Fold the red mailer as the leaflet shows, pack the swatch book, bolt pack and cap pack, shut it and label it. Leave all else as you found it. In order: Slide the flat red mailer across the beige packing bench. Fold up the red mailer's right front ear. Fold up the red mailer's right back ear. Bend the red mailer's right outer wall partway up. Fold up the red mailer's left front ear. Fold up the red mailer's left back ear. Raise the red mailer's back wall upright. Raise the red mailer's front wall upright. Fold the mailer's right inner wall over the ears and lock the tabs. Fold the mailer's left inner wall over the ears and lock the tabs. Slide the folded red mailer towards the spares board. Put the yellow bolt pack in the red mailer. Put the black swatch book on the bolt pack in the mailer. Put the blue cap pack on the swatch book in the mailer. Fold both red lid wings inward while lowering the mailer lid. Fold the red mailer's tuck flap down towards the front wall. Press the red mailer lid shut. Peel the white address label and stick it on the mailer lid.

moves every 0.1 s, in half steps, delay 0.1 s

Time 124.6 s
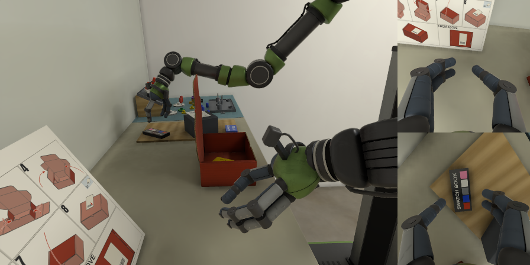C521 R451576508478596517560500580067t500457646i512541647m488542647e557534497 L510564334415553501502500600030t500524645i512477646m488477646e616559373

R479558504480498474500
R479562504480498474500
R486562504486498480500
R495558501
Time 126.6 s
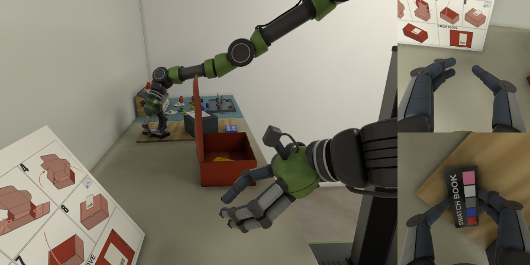C521 R446593509495600505559499581046t500469645i512532647m488533646e541514502 L510564334415553501502500600030t500524645i512477646m488477646e616559373

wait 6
R505494499
R505486499
R504476500
R504472500
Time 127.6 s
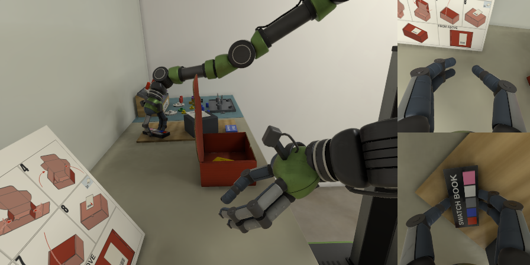C521 R447592509495600504559499581046t500469645i512532647m488533646e543516502 L510564334415553501502500600030t500524645i512477646m488477646e616559373

R504478500
R505488499
hold
hold
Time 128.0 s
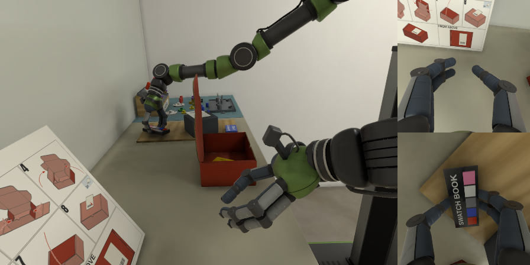C521 R447590509495600504559500581046t500469645i512532647m488533646e544518502 L510564334415553501502500600030t500524645i512477646m488477646e616559373

hold
R502452501501500503500
R503408499
R512374500502498504500
R527372497502498504500
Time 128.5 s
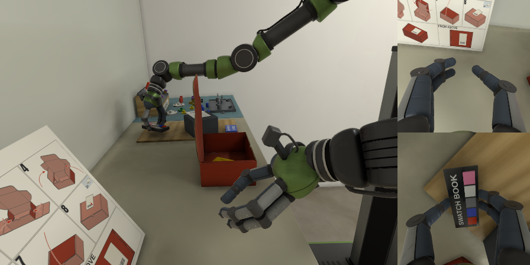C521 R447581509493600505559500581046t500469645i512532647m488533646e546521501 L510564334415553501502500600030t500524645i512477646m488477646e616559373

R559390495502498504500
R591416491502498504500
R617448483503498502500
R630472477503498502500
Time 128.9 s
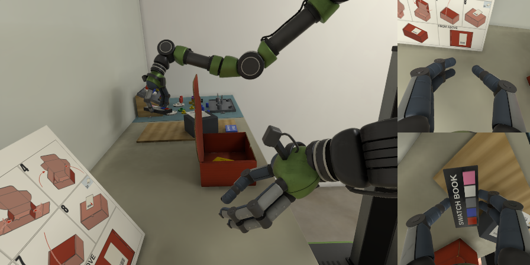C521 R454565508491599506558500581046t500469645i512532647m488533646e552528500 L510564334415553501502500600030t500524645i512477646m488477646e616559373

R634490470502498501500
R634498466502498501500
R634502463501498503500
R634502463
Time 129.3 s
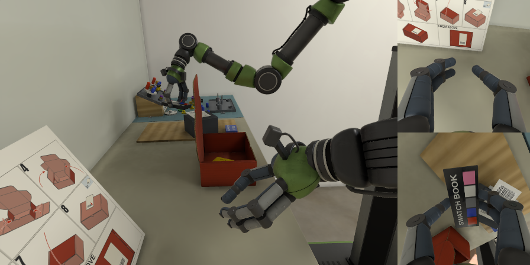C521 R478561503488599508557500582046t500469645i512532647m488533646e572545495 L510564334415553501502500600030t500524645i512477646m488477646e616559373

R632502457501498503500
R629504451503498502500
R623506438503498502500
R616510427503498502500
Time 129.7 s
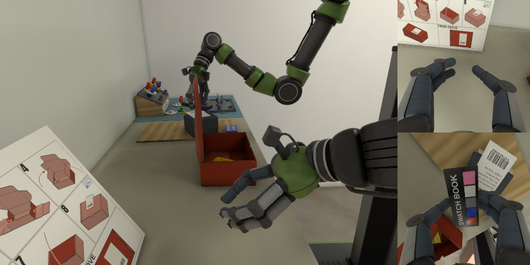C521 R497561497486599509556501583046t500469645i512532647m488533646e586552492 L510564334415553501502500600030t500524645i512477646m488477646e616559373

R607510417
R597512407501498503500
R572512394501498503500
R544514382502498504500
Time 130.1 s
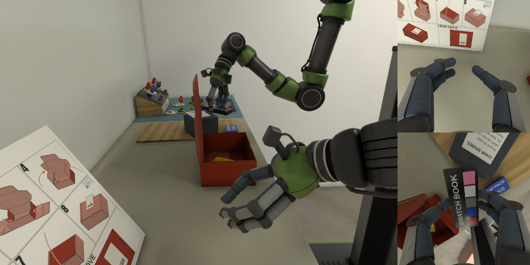C521 R517563481484598511555500583046t500469645i512532647m488533646e608558485 L510564334415553501502500600030t500524645i512477646m488477646e616559373

R520514372502498504500
R504514368
R498514366501498503500
R496514365501498503500
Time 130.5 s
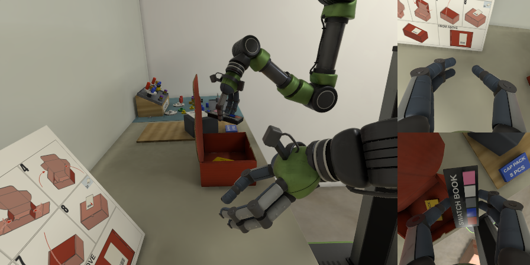C521 R520565463482598512555499584046t500469645i512532647m488533646e610558483 L510564334415553501502500600030t500524645i512477646m488477646e616559373

R498514366501496505500
R498518371
R496538400497498498500
R495562434493500491500
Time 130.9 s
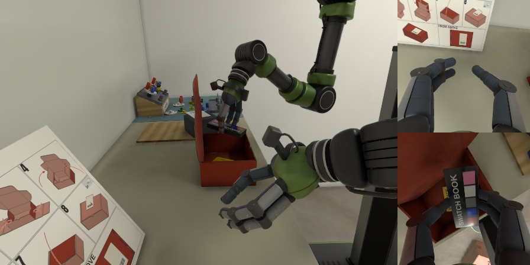C521 R519569437480597513553499585046t500469645i512532647m488533646e606557478 L510564334415553501502500600030t500524645i512477646m488477646e616559373

R493582468492500490500
R495588485
R496578495495500497500
R498564499
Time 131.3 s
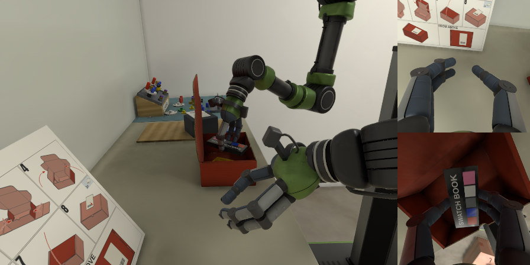C521 R517582431485598510553500585046t500469645i512532647m488533646e607558478 L510564334415553501502500600030t500524645i512477646m488477646e616559373

R499544502
R499530502500500500500t500518496i500481495m500485497
R502516501
hold
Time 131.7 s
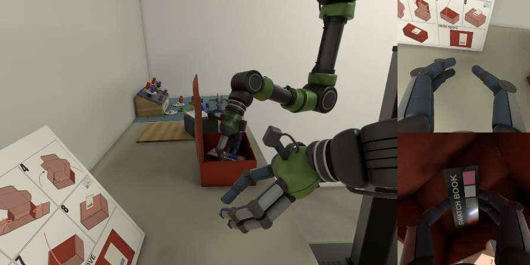C521 R517590431485598509554500584046t500469645i512532647m488533646e608558479 L510564333415553501502500600030t500524645i512477646m488477646e616559373

hold
R502500501
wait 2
Rt500510498i500491498m500493499
Rt500499500i500499500m500499500
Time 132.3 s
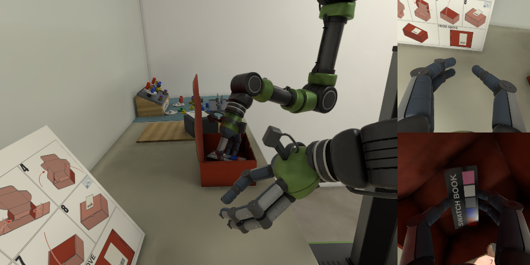C521 R517590431486598509553500585047t500468645i512532647m488532646e608558479 L510564334415553501502500600030t500524645i512477646m488477646e616559373

Rt500499500i500501500m500501500
Rt500498500i500503500m500503500
Rt500497500i500504500m500504500
Rt500493500i500507500m500507500
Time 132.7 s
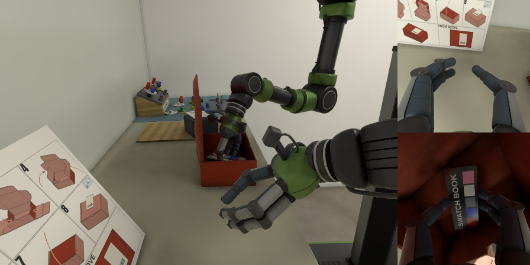C521 R517590431485598509553500585052t500465645i512535647m488535646e608558479 L510564334415553501502500600030t500524645i512477646m488477646e616559373

Rm500505501
Ri500504500
hold
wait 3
R503480502501500503500
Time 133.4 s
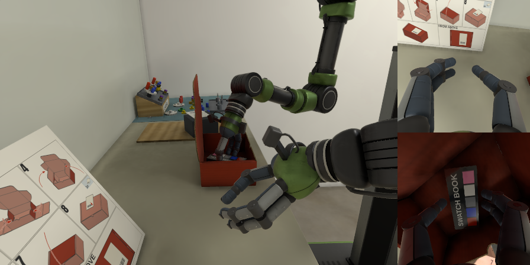C521 R517590431485598509554500584064t500459645i512540647m488540647e608558479 L510564334415553501502500600030t500524645i512477646m488477646e616559373

R509446501503500507500
R512414500505500508500
R514396499507500509500
R513410501505500508500
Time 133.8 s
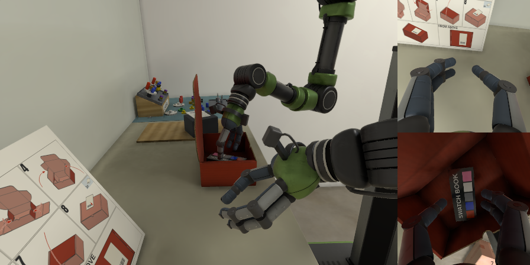C521 R518579430482598512553500585064t500459645i512540647m488540647e607558478 L510564334415553501502500600030t500524645i512477646m488477646e616559373

R509442501
hold
hold
hold
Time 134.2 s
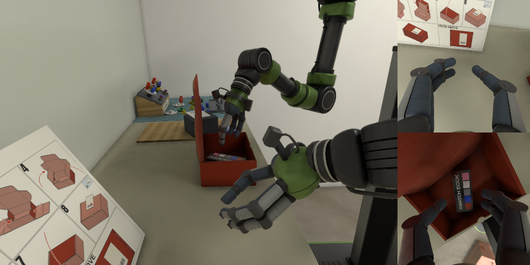C521 R519572430479597513554500584064t500459645i512540647m488540647e606557477 L510564334415553501502500600030t500524645i512477646m488477646e616559373

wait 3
R501500503
hold
hold
R501496503 L502494501
R501482503e500484500 L502480501e498484499
R502464501e500466500 L502462501e498466499
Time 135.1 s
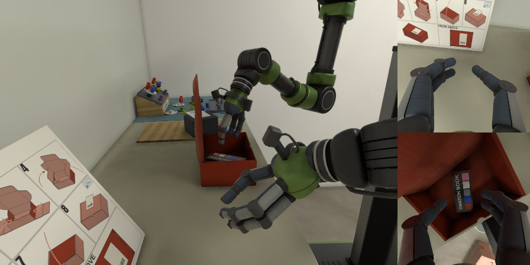C521 R519572431480597513553500584064t500459645i512540647m488540647e606557477 L510563333415553501502500600030t500524645i512477646m488477646e616559373

R502448501e500450500 L502448501e500450500
R503448502e502446501 L503448502e500446500
R503458502e502456501 L503458502e500456500
hold
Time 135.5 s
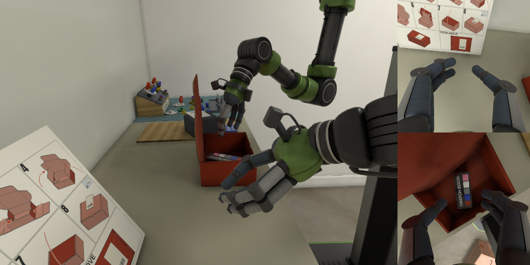C521 R519563431480597513553500584064t500459645i512540647m488540647e606549477 L510555333415553501502500600030t500524645i512477646m488477646e616550373

hold
hold
R502508548507488500500
R505516594513476498500
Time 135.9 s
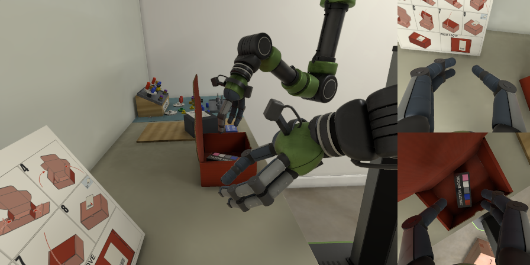C521 R519562431480597513553500585064t500459645i512540647m488540647e606548477 L510554333415553501502500600030t500524645i512477646m488477646e616549373

R508522632517466499500
R508520644516464500500
R507514646512466503500
R507508646510470506500t500496500i500504500m500504500
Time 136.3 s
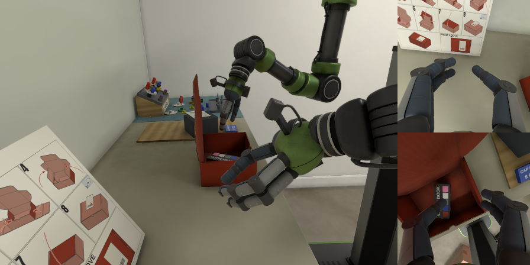C521 R520566455477596518535491593064t500459645i512540647m488540647e614549483 L510554334415553501502500600030t500524645i512477646m488477646e616549373

R510502643507472509500t500487500i500512500m500512500
R518498643506474510500t500484500i500515500m500515500
R530496641505476512500t500488500
R545498640502480515500
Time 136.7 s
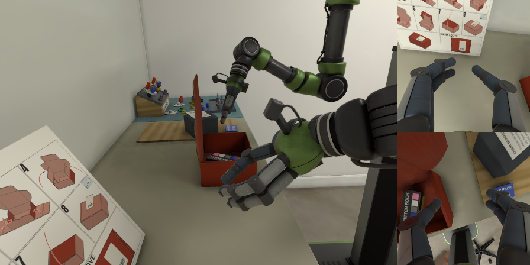C521 R522566478469594516520490597091t500445645i512553647m488553647e621549485 L510554334415553501502500600030t500524645i512477646m488477646e616549373

R557498636501482517500
R561502632499486518500
R558518622496488519500i500501500m500501500
R547536609493488517500
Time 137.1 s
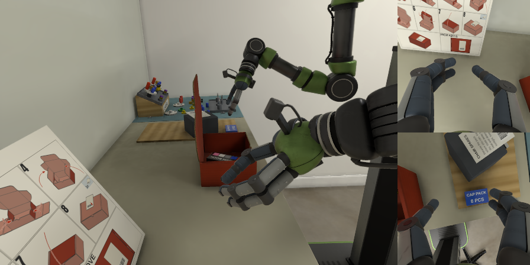C521 R531567501458590511511493599095t500443645i512555647m488555647e630548480 L510554334415553501502500600030t500524645i512477646m488477646e616549373

R525550575489484510500
R506552541490482506500
R496536514
R498520503497494501500
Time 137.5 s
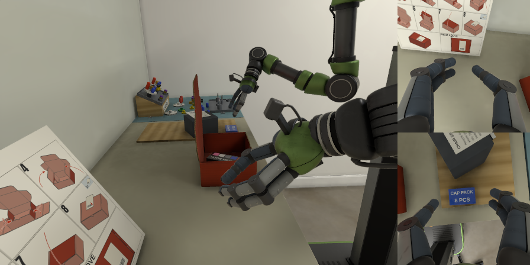C521 R534574510453588502503499600095t500443645i512556647m488556647e629548478 L510554334415553501502500600030t500524645i512477646m488477646e616549373

hold
hold
hold
hold
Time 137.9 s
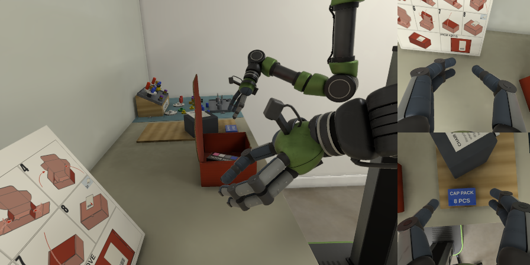C521 R534576510453588501502500600095t500443645i512556647m488556647e628548478 L510554334415553501502500600030t500524645i512477646m488477646e616549373

R495520497499502486500
R490540494498502471500
R485558491498504460500
R485562491499504458500
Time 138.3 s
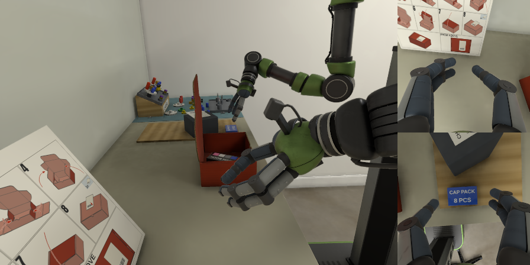C521 R532581509464593501503500600095t500443645i512556647m488556647e624549482 L510554334415553501502500600030t500524645i512477646m488477646e616549373

R485560494500504461500
R489556496500502465500
R493544500500502477500
R496532500
